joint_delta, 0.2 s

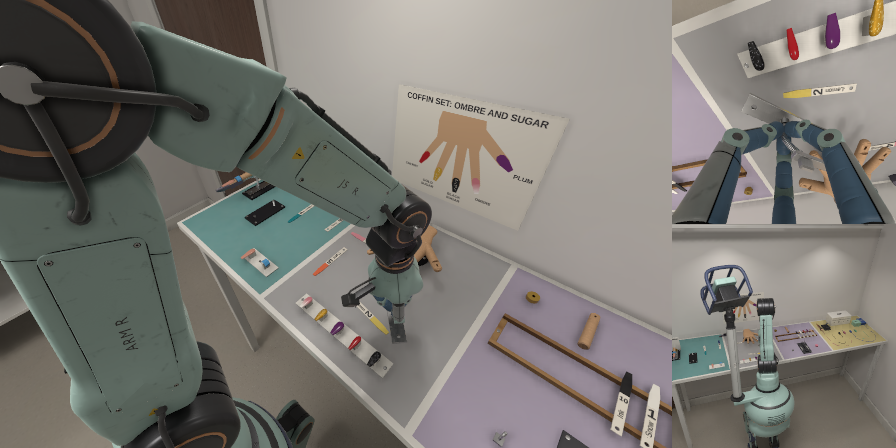R joints 13 -5 132 4 37 -61, 316 -75 938, 10 -2 -99, 70 71 6, 2, tips 0 -8 146, 8 4 146, -8 5 146. Torso joints 202. Base. Camera 22 -243 1449, 51 55 -66, 69 -72 -6

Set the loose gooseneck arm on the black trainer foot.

R447457544490466400498t500510494i489494493m511493493
